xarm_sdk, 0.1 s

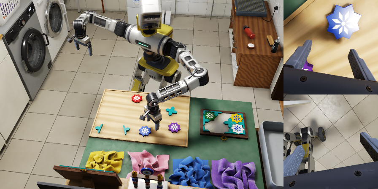R 280 -380 194, 0 0 -100, 0 -100 0, 110. L 461 309 70, 0 0 -100, -35 -94 0, 73. Base. Camera 1325 901 1413, -55 -42 -72, -58 81 -3
right.set_servo_cartesian([279.8, -380.0, 193.7, 180.0, 0.0, -0.1])
right.set_gripper_position(850)
left.set_servo_cartesian([461.1, 309.5, 70.3, -180.0, 0.2, -20.3])
left.set_gripper_position(562)
base.move(0.0, 0.0, 0.0)

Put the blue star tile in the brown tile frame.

right.set_servo_cartesian([279.6, -380.0, 194.0, 180.0, 0.0, -0.1])
left.set_servo_cartesian([474.4, 292.0, 64.3, -180.0, 0.2, -25.3])
base.move(-0.1, 0.0, 0.0)
